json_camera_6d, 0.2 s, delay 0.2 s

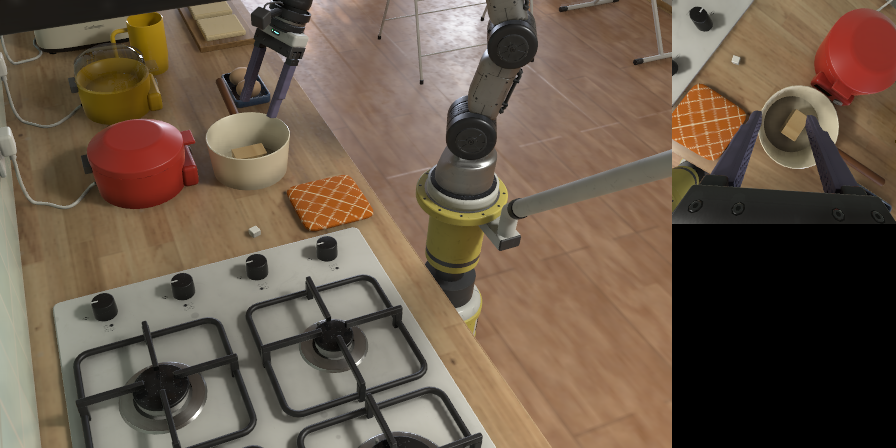R -132 -210 1281, -35 85 41, -77 -50 39, 53. Camera 849, 1 -76 -66
{"arm": {"position": [-0.132, -0.210, 1.281], "rotation": [-0.538, 0.175, -0.824, -0.768, -0.505, 0.394], "gripper": 0.053}}

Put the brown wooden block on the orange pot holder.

{"arm": {"position": [-0.142, -0.201, 1.320], "rotation": [-0.701, -0.042, -0.712, -0.555, -0.594, 0.582], "gripper": 0.053}}
